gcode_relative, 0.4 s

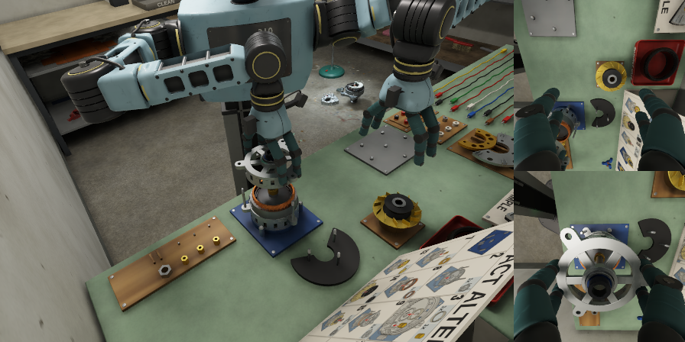R 384 3 178, -1 -1 -100, 87 49 -1, 101, tips 19 -58 132, 19 59 132, -19 59 132, -19 -59 132. L 424 243 219, 0 0 -100, 87 49 0, 108, tips 19 62 132, 19 -62 131, -19 -62 131, -19 62 131. Base. Camera 917 -51 611, -76 3 -65, 11 99 -9

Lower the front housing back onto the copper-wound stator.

T1 G91 G1 X0.4 Y-0.5 Z-7.3 A0.0 B0.0 C0.0 S86.4
T2 G91 G1 X-0.1 Y-0.6 Z0.2 A0.0 B0.0 C0.0 S108.9
